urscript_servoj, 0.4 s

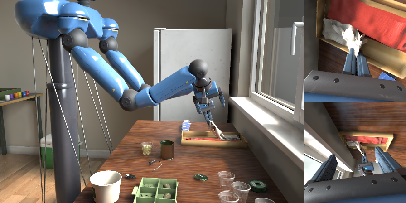R joints 7 40 83 38 -104 -88, 686 -155 1001, 28 57 -77, -94 0 -34, 94. L joints -8 35 71 -5 -87 108, 700 149 854, 32 5 -95, -93 -18 -33, 7. Torso joints 627. Base. Camera 619 -1282 1215, -17 97 -17, 98 17 0
servoj([0.1223, 0.6926, 1.4428, 0.6657, -1.8143, -1.5311]) # right
rq_move(0) # right
servoj([-0.1395, 0.6064, 1.2402, -0.0900, -1.5261, 1.8845]) # left
rq_move(236) # left
set_torso([0.627])
set_base([0.000, 0.000, 0.0000])

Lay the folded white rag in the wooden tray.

servoj([-0.1357, 0.6290, 1.1310, -0.0453, -1.5763, 1.8799]) # left
rq_move(237) # left
